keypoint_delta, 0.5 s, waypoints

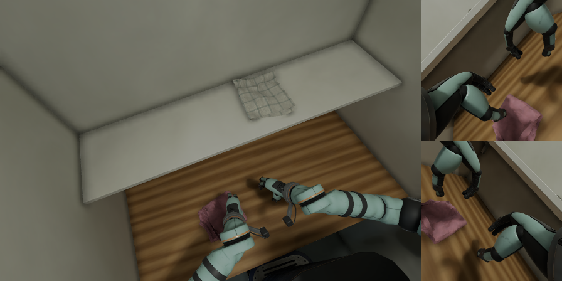R 114 794 253, -11 99 4, -64 -11 76, 42, tips 13 13 104, 17 67 105, 4 68 105. L 0 795 203, 5 99 12, 19 11 -98, 42, tips 13 -12 104, 17 -66 105, 3 -67 105. Base. Camera 1003, -9 85 52, 99 11 0

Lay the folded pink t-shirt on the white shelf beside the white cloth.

R451574474499496487499503476t500501500i500499500m500499499 L464574469511497495507504486t500499500i501501500m500501500 B500500500
